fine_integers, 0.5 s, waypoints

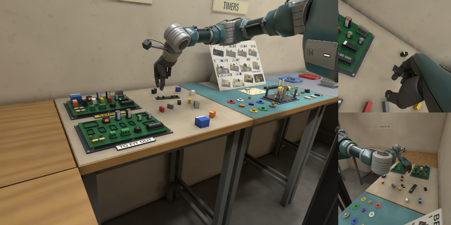R 529 -274 946, 1 1 -100, 49 -87 0, 14, tips 15 27 124, 15 67 125, 6 44 74, -10 41 66, -21 39 59. Base. Camera 398 572 1178, 9 -92 -38, -99 -12 5
52850,-27365,94578,-30324,-8002,-143,1357,1514,2674,12433,1536,6705,12537,632,4358,7415,-968,4055,6628,-2104,3927,5929,0,0,0

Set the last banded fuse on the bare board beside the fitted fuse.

48312,-41224,88978,-30392,-7912,-87,1376,1511,2621,12447,1536,6740,12550,623,4346,7373,-971,4057,6640,-2167,3896,5934,-8,-4,-8
